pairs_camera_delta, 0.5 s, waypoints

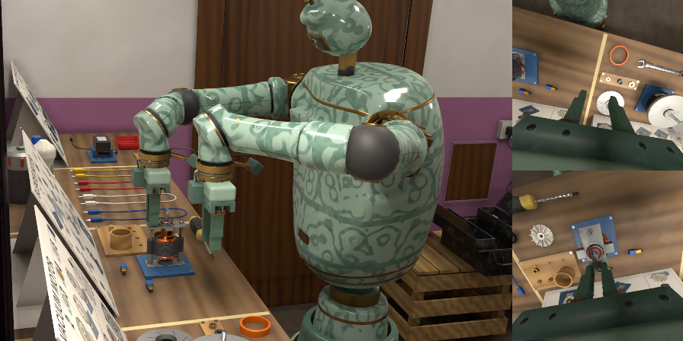R -224 102 1527, -7 95 29, 34 29 -89, 14. L -83 128 1302, -7 95 29, 34 29 -89, 41. Base. Camera 682, 7 -95 -30

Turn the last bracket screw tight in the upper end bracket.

R: position x=+6 y=+5 z=-12 rotation rx=+0.4 ry=+0.7 rz=+0.3 grip=-2 | L: position x=-1 y=-1 z=+1 rotation rx=+0.0 ry=-0.1 rz=+0.3 | base forward=+0 left=+0 turn_left=-0.2
